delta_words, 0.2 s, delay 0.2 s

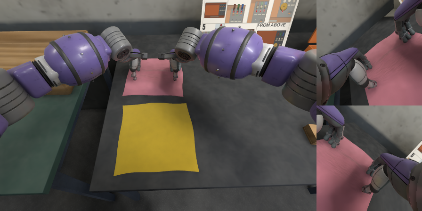R 68 430 493, 0 100 2, -7 -2 100, 39, tips 14 12 124, 21 66 126, 4 66 125, -12 66 121. L -95 430 496, 0 100 2, -11 2 -99, 42, tips 15 -11 124, 21 -66 126, 4 -69 125, -12 -66 121. Base. Head 0 54. Camera 445, 0 81 59, 100 0 0

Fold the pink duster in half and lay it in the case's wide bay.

R right 1 down 4 tipaway 0 close 4t501501500i500501500m500492500r500492500 L down 5 tipaway 0 close 9t500493500i500506500m500500500r500505500 B500500500 E500500
